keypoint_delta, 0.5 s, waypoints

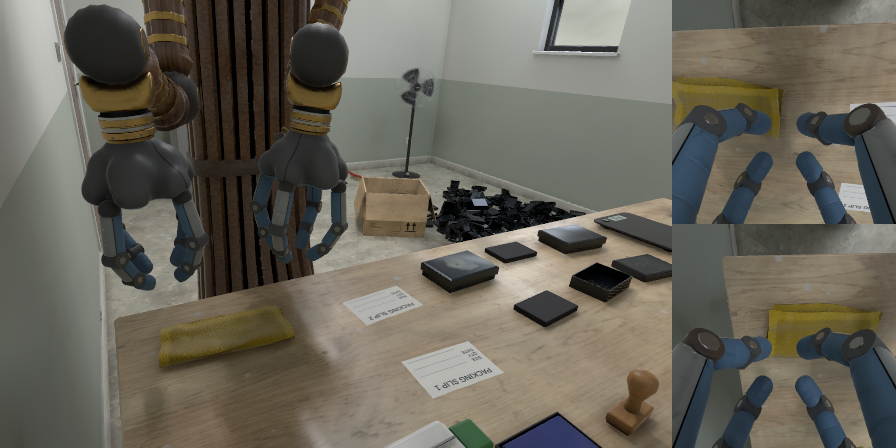R -230 285 511, 8 100 4, 95 -6 -32, 41, tips 0 -30 179, 31 0 179, 0 31 179, -31 0 179. L -54 285 596, -11 99 -5, 32 8 95, 42, tips 0 31 179, 31 0 179, 0 -31 179, -31 0 179. Camera 1297, 2 38 92, 100 -4 0

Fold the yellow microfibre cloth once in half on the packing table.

done
